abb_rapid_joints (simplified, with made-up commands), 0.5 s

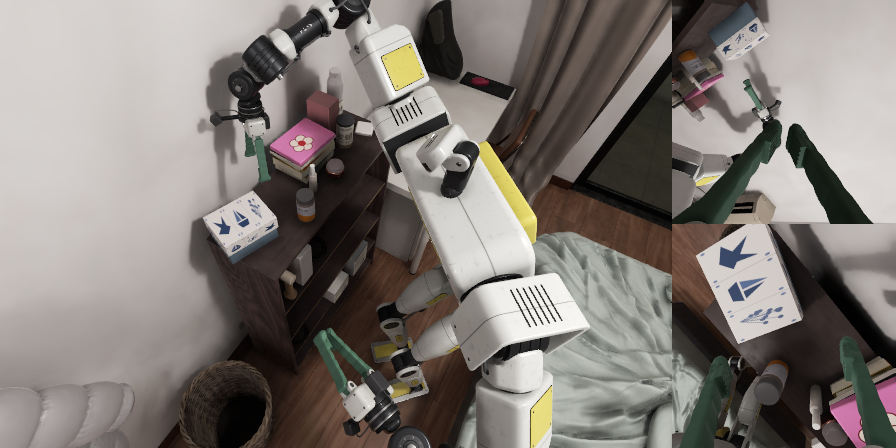R joints -1 139 34 108 -57 43 137, 512 -349 1253, 6 19 -98, 22 -96 -17, 124. L joints 29 44 29 142 -57 20 42, 427 215 1301, 42 -91 2, 68 33 66, 7. Torso joints 496. Camera 480 493 2090, -14 -57 -81, -98 22 2
T_ROB_R: MoveAbsJ [-1.4,139.0,33.7,108.3,-57.4,43.3,137.3], v10, fine, tool0;
T_ROB_R: g_MoveTo 124.0;
T_ROB_L: MoveAbsJ [28.6,43.9,28.8,142.5,-56.5,20.0,42.1], v10, fine, tool0;
T_ROB_L: g_MoveTo 6.7;
Set_torso [496.2];

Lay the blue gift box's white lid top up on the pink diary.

T_ROB_R: MoveAbsJ [-8.5,138.3,38.9,105.2,-54.6,40.7,135.3], v100, fine, tool0;
T_ROB_L: MoveAbsJ [31.4,24.6,8.7,140.8,-53.4,3.2,-9.2], v300, fine, tool0;
T_ROB_L: g_MoveTo 8.4;
